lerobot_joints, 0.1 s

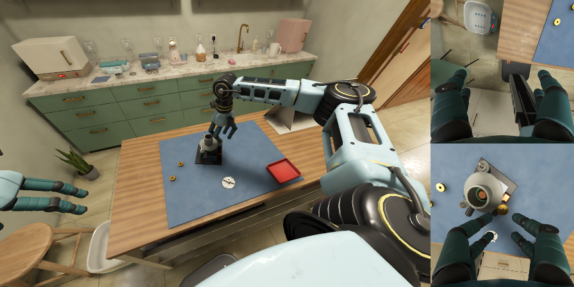R joints 100 56 -102 95 -85 86 -55, 503 -278 157, 0 1 -100, 6 -100 -1, 31, tips 18 -23 131, 19 24 131, -19 23 131, -19 -23 131. L joints 130 63 -104 126 -62 97 -28, 352 213 296, 0 0 -100, 0 -100 0, 112, tips 19 66 131, 19 -66 131, -19 -66 131, -19 66 131. Torso joints 744. Base. Head -28 47. Camera 124 -39 584, 60 -33 -73, -47 -88 0
{"right_j1.pos": 99.9, "right_j2.pos": 55.9, "right_j3.pos": -101.5, "right_j4.pos": 95.5, "right_j5.pos": -84.7, "right_j6.pos": 85.6, "right_j7.pos": -54.6, "right_grip.pos": 28, "right_thumb_x.pos": 18.3, "right_thumb_y.pos": -23.3, "right_thumb_z.pos": 130.8, "right_index_x.pos": 18.6, "right_index_y.pos": 23.6, "right_index_z.pos": 130.8, "right_middle_x.pos": -18.6, "right_middle_y.pos": 23.4, "right_middle_z.pos": 130.9, "right_ring_x.pos": -18.6, "right_ring_y.pos": -23.1, "right_ring_z.pos": 131.2, "left_j1.pos": 130.5, "left_j2.pos": 62.8, "left_j3.pos": -104.1, "left_j4.pos": 125.7, "left_j5.pos": -62.4, "left_j6.pos": 97.5, "left_j7.pos": -27.5, "left_grip.pos": 100, "left_thumb_x.pos": 18.6, "left_thumb_y.pos": 66.1, "left_thumb_z.pos": 131.0, "left_index_x.pos": 18.6, "left_index_y.pos": -66.1, "left_index_z.pos": 131.1, "left_middle_x.pos": -18.6, "left_middle_y.pos": -66.1, "left_middle_z.pos": 131.1, "left_ring_x.pos": -18.6, "left_ring_y.pos": 66.1, "left_ring_z.pos": 131.0, "t1.pos": 743.7, "forward.pos": 0.0, "left.pos": 0.0, "turn_left.pos": 0.0, "pan.pos": -28.3, "tilt.pos": 46.5}

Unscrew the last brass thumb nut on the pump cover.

{"right_j1.pos": 99.5, "right_j2.pos": 56.2, "right_j3.pos": -101.8, "right_j4.pos": 95.7, "right_j5.pos": -85.3, "right_j6.pos": 85.1, "right_j7.pos": -54.6, "right_grip.pos": 27, "right_thumb_x.pos": 18.3, "right_thumb_y.pos": -23.4, "right_thumb_z.pos": 130.9, "right_index_x.pos": 18.6, "right_index_y.pos": 24.0, "right_index_z.pos": 130.7, "right_middle_x.pos": -18.6, "right_middle_y.pos": 22.9, "right_middle_z.pos": 131.2, "right_ring_x.pos": -18.6, "right_ring_y.pos": -23.4, "right_ring_z.pos": 131.3, "left_j1.pos": 130.5, "left_j2.pos": 62.8, "left_j3.pos": -104.1, "left_j4.pos": 125.7, "left_j5.pos": -62.4, "left_j6.pos": 97.5, "left_j7.pos": -27.5, "left_grip.pos": 100, "left_thumb_x.pos": 18.6, "left_thumb_y.pos": 66.1, "left_thumb_z.pos": 131.0, "left_index_x.pos": 18.6, "left_index_y.pos": -66.1, "left_index_z.pos": 131.1, "left_middle_x.pos": -18.6, "left_middle_y.pos": -66.1, "left_middle_z.pos": 131.1, "left_ring_x.pos": -18.6, "left_ring_y.pos": 66.1, "left_ring_z.pos": 131.0, "t1.pos": 743.7, "forward.pos": 0.0, "left.pos": -0.1, "turn_left.pos": 0.0, "pan.pos": -28.2, "tilt.pos": 46.5}
